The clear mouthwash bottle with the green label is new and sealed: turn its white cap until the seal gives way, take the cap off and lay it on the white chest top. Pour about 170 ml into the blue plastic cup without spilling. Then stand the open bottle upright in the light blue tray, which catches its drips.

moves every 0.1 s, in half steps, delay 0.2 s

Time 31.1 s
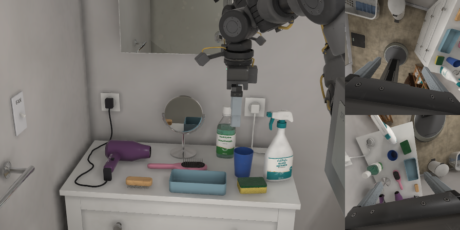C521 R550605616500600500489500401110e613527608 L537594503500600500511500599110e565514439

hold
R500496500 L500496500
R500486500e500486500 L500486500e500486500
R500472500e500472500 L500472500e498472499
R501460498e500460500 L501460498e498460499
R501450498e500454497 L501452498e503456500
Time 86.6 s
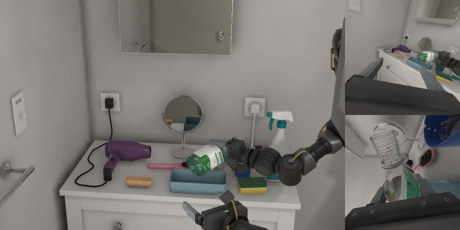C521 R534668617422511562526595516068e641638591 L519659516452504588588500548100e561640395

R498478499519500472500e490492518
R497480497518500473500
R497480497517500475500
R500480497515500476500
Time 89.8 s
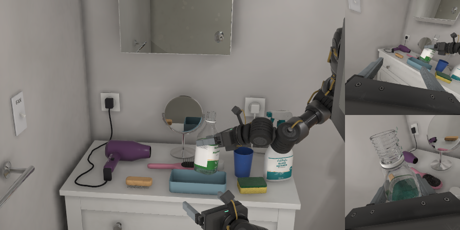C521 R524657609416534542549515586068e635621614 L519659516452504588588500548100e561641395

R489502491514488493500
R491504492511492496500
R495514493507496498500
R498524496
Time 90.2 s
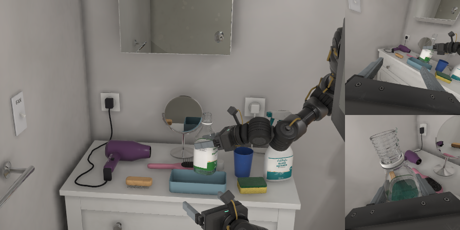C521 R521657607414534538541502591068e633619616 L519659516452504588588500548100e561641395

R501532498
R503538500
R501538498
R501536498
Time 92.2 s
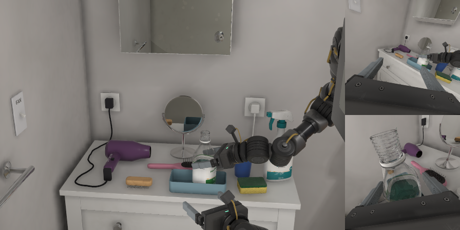C521 R521673607414534538540500592102e632626610 L519659516452504588588500548100e561641395

R554484478
R563476473
R565468471e540482506
R558466473e537482506
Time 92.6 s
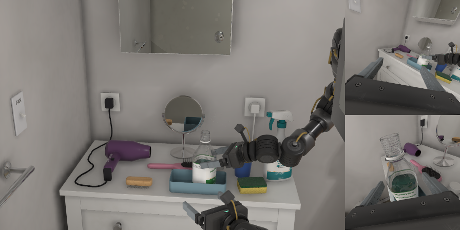C521 R530670603414534537540500592102e637625610 L519659516452504588588500548100e561641395

R548466478
R538470483
R530474486
R521484491
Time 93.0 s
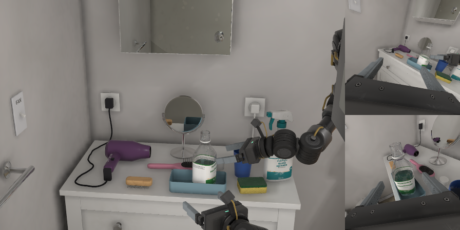C521 R542663598414535537540500592102e645621610 L519659516452504588588500548100e561640395

R510492495
hold
hold
hold
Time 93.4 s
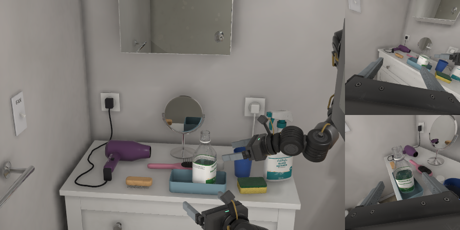C521 R545660596414534538540500592102e649620610 L519659516452504588588500548100e561640395

hold
hold
hold
hold
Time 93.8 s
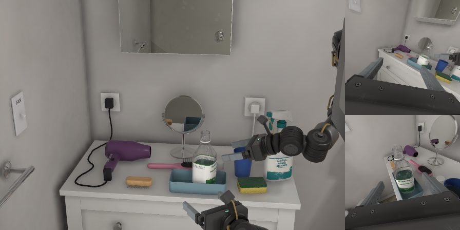C521 R545660596414534538540500592102e649620610 L519659516452504588588500548100e561640395

hold
hold
hold
hold
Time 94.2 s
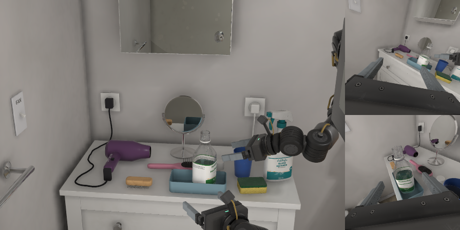C521 R545660596414534538540500592102e649620610 L519659516452504588588500548100e561640395

hold
hold
hold
hold
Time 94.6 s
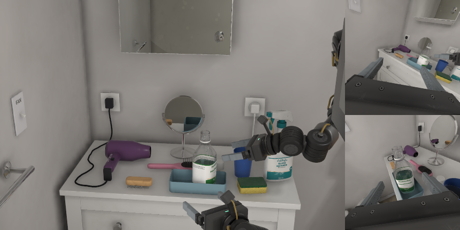C521 R545660596414534538540500592102e649620610 L519659516452504588588500548100e561640395

hold
hold
hold
hold
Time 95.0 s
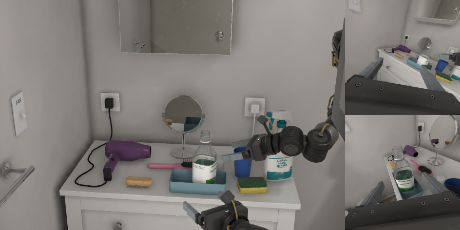C521 R545660596414534538540500592102e649620610 L519659516452504588588500548100e561640395

done
